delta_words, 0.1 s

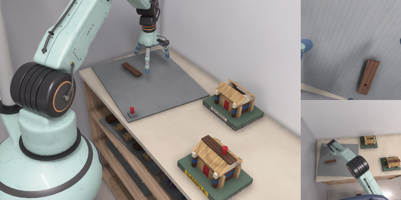R 7 736 1209, 7 100 5, -94 8 -33, 142, tips 0 -76 147, 78 45 142, -79 45 143. Base. Camera 828, 0 63 78, 100 0 0

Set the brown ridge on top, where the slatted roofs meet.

R left 20 down 6 away 16 ccw 9 tipright 1t500499499i500500500m500500499
